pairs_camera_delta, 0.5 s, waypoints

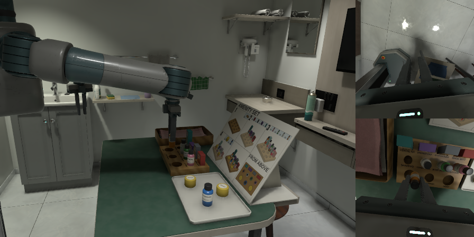R -28 89 1220, -3 96 27, 23 27 -93, 29. L -548 -34 1474, -2 96 28, 79 -15 60, 22. Base. Camera 525, 2 -96 -28

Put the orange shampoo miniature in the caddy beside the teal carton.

R: position x=+38 y=+5 z=+46 rotation rx=+0.3 ry=+0.0 rz=-0.1 grip=-4 | L: position x=+0 y=+0 z=+0 | base forward=+0 left=+0 turn_left=+0.0
